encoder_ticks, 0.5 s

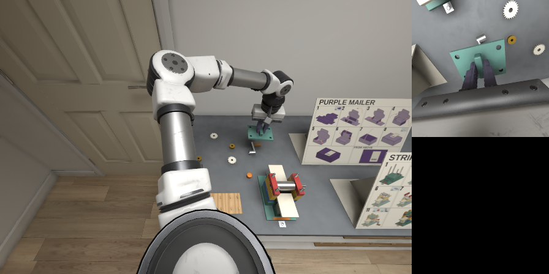R joints -19 110 108 96 72 71 116, 723 -235 148, 1 0 -100, 12 99 0, 13. Torso joints 683. Base. Head 0 50. Camera 247 0 670, 64 0 -77, 0 -100 0
1835,3299,3276,3137,2862,2858,3372,13,683,0,0,2048,2049,2618

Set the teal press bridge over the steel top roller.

1807,3283,3151,3349,2911,2920,3107,0,683,0,0,2048,2049,2617
